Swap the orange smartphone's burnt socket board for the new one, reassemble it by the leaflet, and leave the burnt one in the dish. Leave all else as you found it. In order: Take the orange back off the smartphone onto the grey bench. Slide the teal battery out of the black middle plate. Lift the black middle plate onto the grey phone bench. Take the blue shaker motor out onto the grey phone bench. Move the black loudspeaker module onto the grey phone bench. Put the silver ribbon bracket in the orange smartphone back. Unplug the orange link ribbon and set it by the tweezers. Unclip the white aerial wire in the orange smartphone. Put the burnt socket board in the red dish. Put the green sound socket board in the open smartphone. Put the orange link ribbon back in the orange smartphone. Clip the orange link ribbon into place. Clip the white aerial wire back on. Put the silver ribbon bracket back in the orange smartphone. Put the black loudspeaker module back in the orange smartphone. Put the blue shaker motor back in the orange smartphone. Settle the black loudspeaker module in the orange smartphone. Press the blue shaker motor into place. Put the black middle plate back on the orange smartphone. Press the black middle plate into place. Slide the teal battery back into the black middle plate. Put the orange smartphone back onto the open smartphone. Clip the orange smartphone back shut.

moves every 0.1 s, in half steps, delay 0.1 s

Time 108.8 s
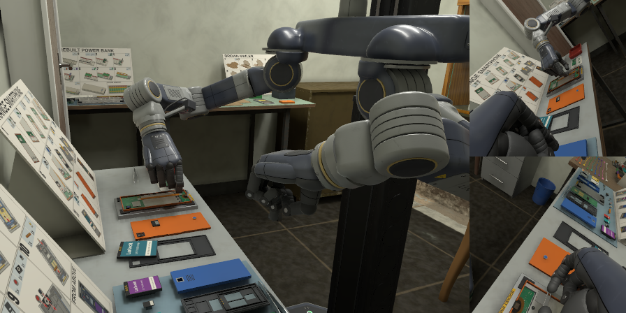C516 R469582455513599507538501408009t518530607i518563608m507544565r490542558l478541552e470547547 L515558378478594525562534429000t521456580i518453624m506456575r490460566l478461560e606549366

R514506408497490495500e483496409
R512512416497490495500e490496412
R510524444
R505534472497498499500
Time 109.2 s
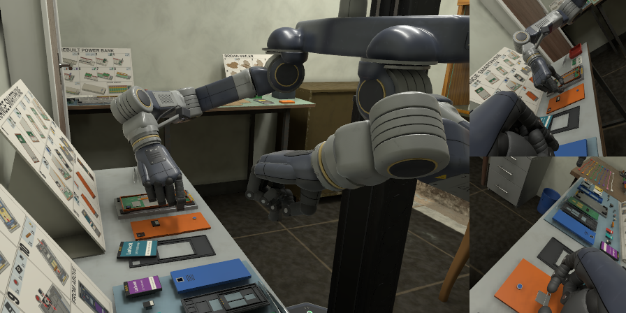C516 R472584434518598507546498411009t517530607i518563608m507544565r490542558l478541552e466545528 L515558377478594525562534429000t521456580i518453624m506456575r490460566l478461560e606549366

R502532492 L501498504
R503522501
R499514503
R499510503
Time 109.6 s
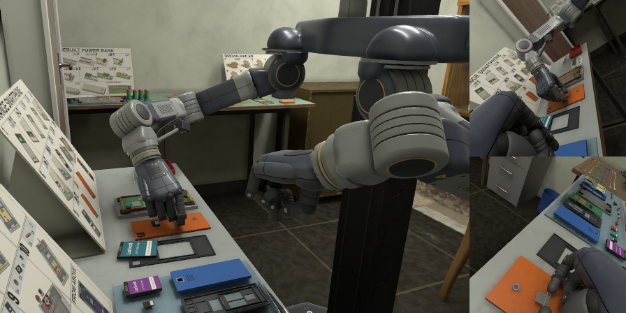C516 R472590431518598507547497412009t518530607i518563608m507544565r490542558l478541552e467548524 L515558378478594525562534429000t521456580i518453624m506456575r490460566l478461560e606549366

hold
hold
hold
hold
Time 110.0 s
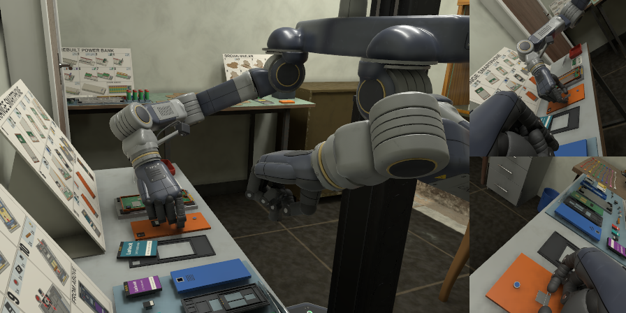C516 R472591431518598506546497411009t518530607i518564608m507544565r490542558l478541552e467549524 L515558378478594525562534429000t521456580i518453624m506456575r490460566l478461560e606549366

Rt500502500i500497499
Rt500500499i500499500
Rt500498500i500502500
hold
Ri500503500
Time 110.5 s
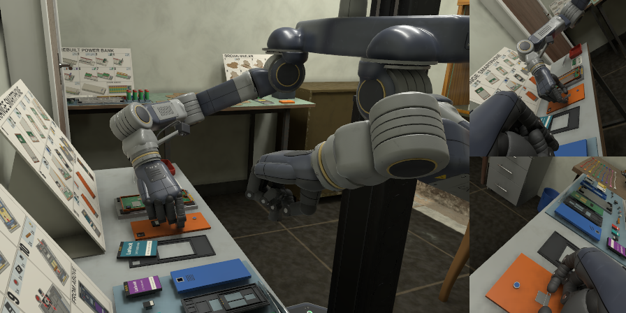C516 R472591432518598506546498411010t517529606i518564608m507544565r490542558l478541552e467549524 L515558378478594525562534429000t521456580i518453624m506456575r490460566l478461560e606549366

Ri500501500m500499503r500500502l500500502
L497500509
R501496502 L490502521499500503500
R501490502r500499502l500499501 L481506535501500504500
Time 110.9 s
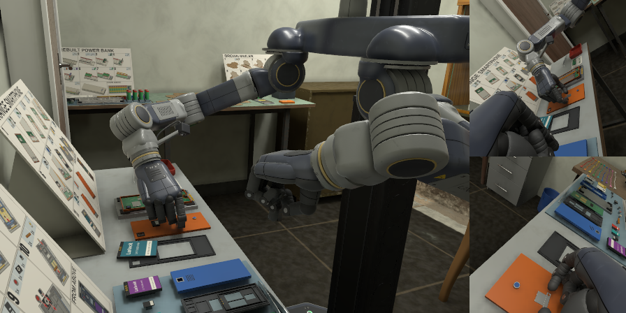C516 R472591432518598506546497411012t517528606i518566608m507544567r490541559l478541554e467549524 L515558378478594525562534429000t521456580i518453624m506456575r490460566l478461560e606549366

R502482503m500500502r500500502l501499502 L471510549500500507500e491518504
R495476511m500500504r500500502l501498503 L462514565500502510500e486522505
R486472522501500502500m500500505r500500502l501499504 L454518578501502512500e477530506
R475476537502502503500r500500502 L448520587502500513500e470534506
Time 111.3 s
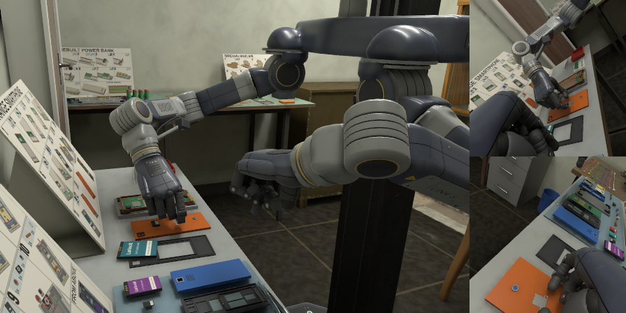C516 R472589432518598507547497412012t518528607i518566608m507543569r490541561l478540555e467548525 L509560386474593525560536429000t521456580i518453624m506456575r490460566l478461560e604553367

R464486554503502505500m500500503r500500502 L448520590502500513500e467534506
R455494565503502505500r500500502l500500501 L447520593502500513500e459532504
R450498571505502507500r499500502l500500501e501488548 L446520591500500514500e455530505
R452498567505502507500e502488542 L446520591500502514500e449528504
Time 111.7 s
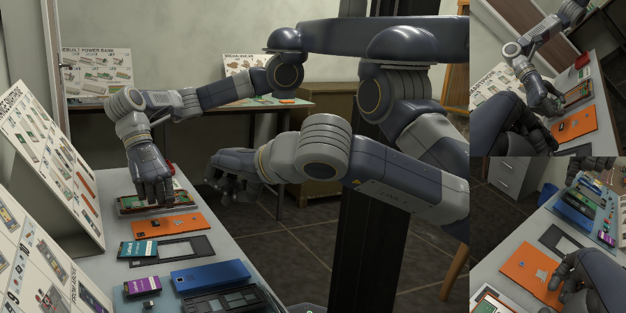C516 R464585443514599508545501411012t518528607i518566608m507543574r490541564l479539559e466546532 L496565408465590527555543429000t521456580i518453624m506456575r490460566l478461560e596560368

R463500555503502505500r500499501e503492532 L446520591502502513500e445526504
R474504540502500503500r500499501 L448522590502500513500e441526507
R483508524 L448522590500500514500
R492508513501500502500 L445520589500500514500
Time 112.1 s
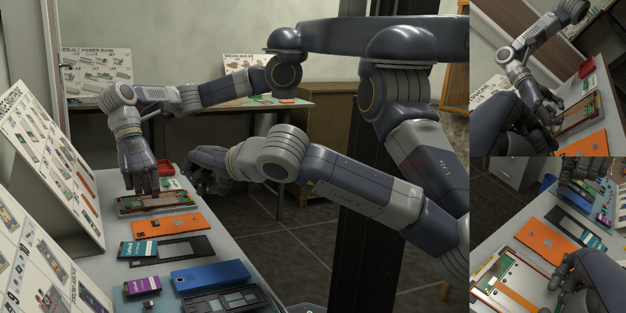C516 R455585454511599510544505410012t518528607i518566608m507543574r490541565l479539559e467544540 L485569425458586528551548429000t521456580i518453624m506456575r490460566l478461560e584566369

L445522589502500513500
L451528583501500512500
L458534573501500512500e450526530
L469538553
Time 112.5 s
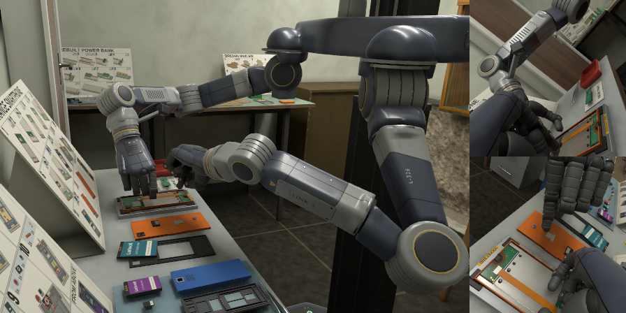C516 R453586457510599511544506410012t518528607i518566608m507543574r490540566l479539559e467544541 L471575447449581529545554429000t521456580i518453624m506456575r490460566l478461560e569572373

L484536530
L493530515
L498520508499500503500
L501512504
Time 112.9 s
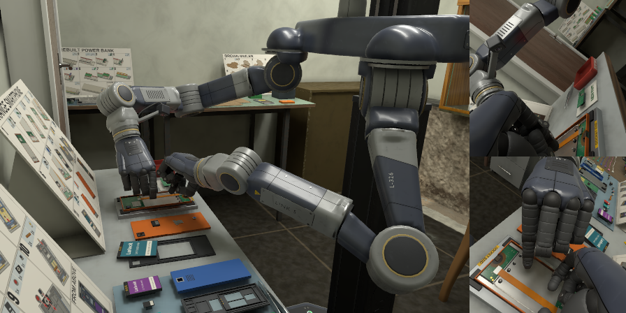C516 R453586457510599511544506410012t518528607i518566608m507543574r490540566l479539559e467544541 L466582455447579530543556429000t521456580i518453624m506456575r490460566l478461560e565576378

hold
hold
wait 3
L502500499
R502498499
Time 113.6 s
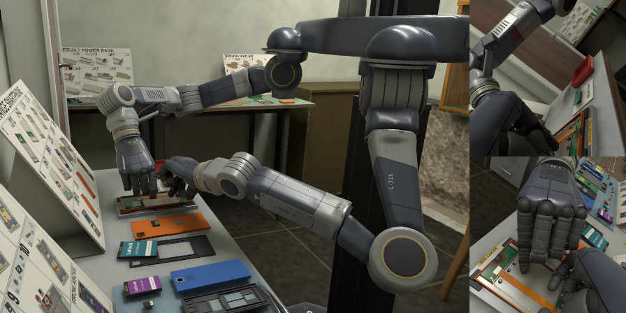C516 R453586457510599511544506410012t518528607i518566608m507543574r490540566l479539559e467544541 L466584455446579530542556429000t521456580i518453624m506456575r490460566l478461560e565577379

hold
hold
hold
R507506503t500505500i501494500 L503504501
R509512503500502500500 L503510501
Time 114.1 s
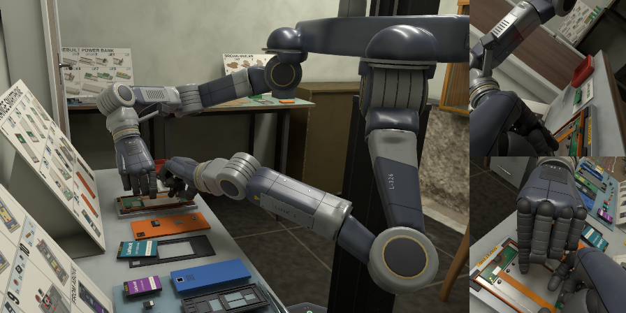C516 R453586456510599511544506410012t518528607i518566608m507543574r490540566l479539559e467544541 L466584455446579530542556429000t521456580i518453624m506456575r490460566l478461560e565577378

R509512503 L503514501
R507510503t500502500i500497500 L501516502
R504508502 L500518500
R503506501t500502500 L500524500
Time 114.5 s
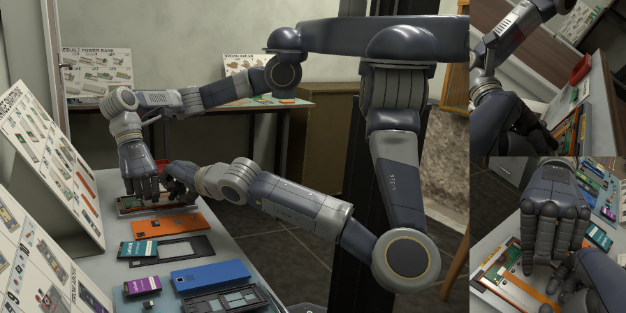C516 R455589457510599511543505410003t518533607i518559608m507543574r490540566l479539559e468546542 L467586455445578530542557429000t521456580i517452625m506456575r490460566l478461560e567577379

R500504500t500499500i500498499 L498526501498500497500
Rt500501499i500497498m500500498r500500499l500500499 L498528504
Rt500502498i500496498m500500497r500500497l501500497 L498528504i500503499
Rm500500497
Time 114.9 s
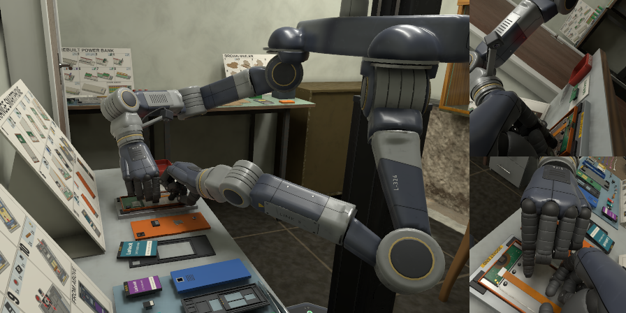C516 R455590457510599511543506410001t518534606i519557607m507543573r490540565l479539559e468546542 L467587455445578530542557430000t521456580i517449625m506456575r490460566l478461560e568577379

Rt500502499i500497499m500500497r500500497
Rt500501501i500503502m499500502r500500502l500500502 Li501505499
Rt500499502i500501502m499500503r500500503 Li501505498
Rt500502500i500499500 Li501506498
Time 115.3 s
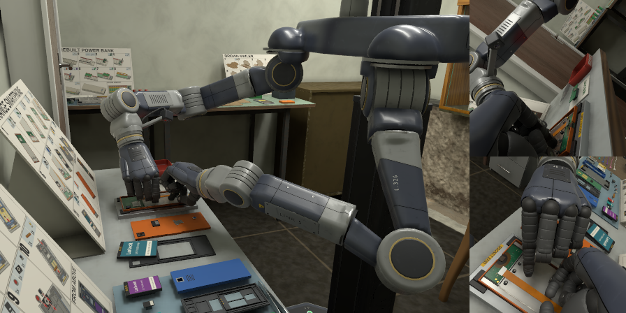C516 R455590457510599511543506410000t518535606i519556607m506543572r490540564l479539558e468546542 L467587455445577530542558430000t521456580i517448626m506456575r490460566l478461560e568577379

Rt500503499i500497499m500501499r500501499l500501499 Li501506498
Rm500500497r500500497l500500498 Li501506498
Rt500504499i500497499r500500497l501500497 Li501507498
Rm500500497r500500497l500500498
Rr500501498l500501498 Li501508497
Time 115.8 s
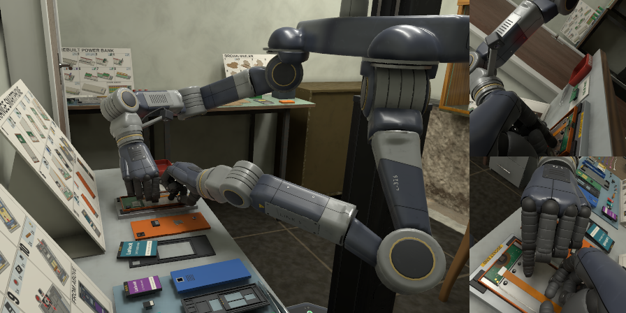C516 R455590457510599511543506410000t518536606i519554607m506543571r490540563l479539557e468546542 L467587455444577530542558430000t521456580i516448626m506456575r490460566l478461560e568577379

Li502511496
Rt500504498m500500499 Li502511496
Li502512496
R499500503 Li502510497
R499498503 Li502511496
R498496501 Li502512496
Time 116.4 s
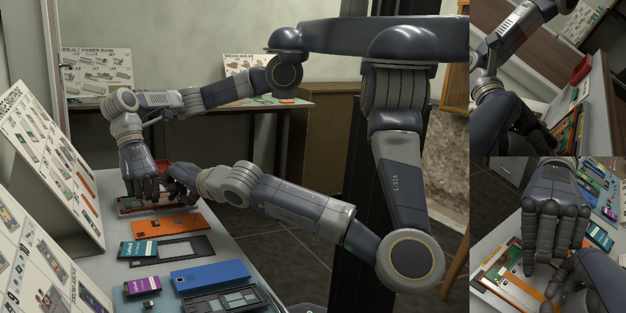C516 R455590457510599511543506410000t518536606i519554607m506544568r490541561l478540555e468546542 L467587455444577530542558430000t521456580i517449625m506456575r490460566l478461560e568578379

Rt501505498i501496498m500500499r500501499l501500499 Li502511496
R500494500
Rt500507497i501494497m500501498r500501498l500501498 Li502512495
R500492500 Li502513495
Rt501508495i502492496m500500497r500501497l500501498
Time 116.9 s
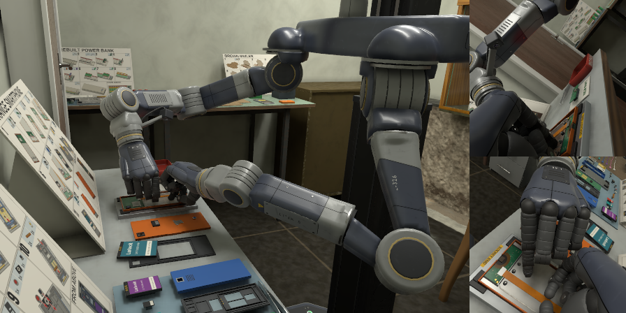C516 R455589457510599511543506410000t517536607i519554608m506544567r490542560l479541554e468546542 L467586455444577531542558430000t521456580i517450625m506456575r490460566l478461560e568578379

R499494503 Li503514495
R499496503t501509495m500500498 L497528502
Li502513495
hold
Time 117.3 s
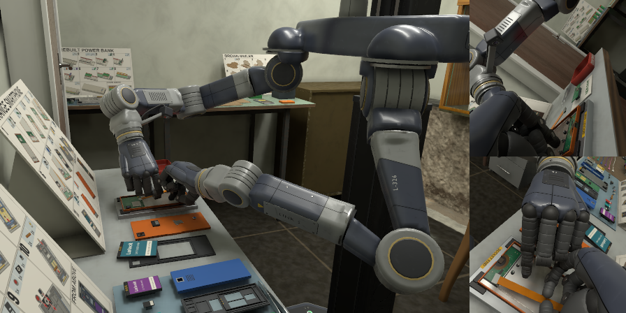C516 R455588457510599511543506410000t518537607i522554609m506544564r490543557l478541552e468546542 L466586455444577530542558430000t521456580i522451625m506456575r490460566l478461560e568578379

Rt501506497i498495497
Rt501505497m500500501r499500501l500500501 Li502513494
Rm500500502r500499502l500499502 Li502512495
hold
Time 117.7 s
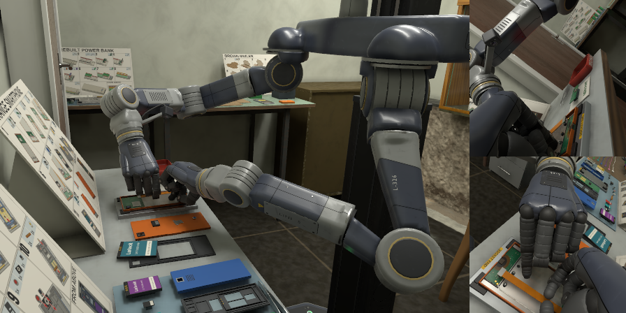C516 R455588457510599511543505410000t517537607i519554608m506544565r490542558l478541553e468546542 L467586455444577530542558430000t521456580i518451625m506456575r490460566l478461560e568578379

Ri501496497m500500503r500499502
Li503514494
R496502501
hold
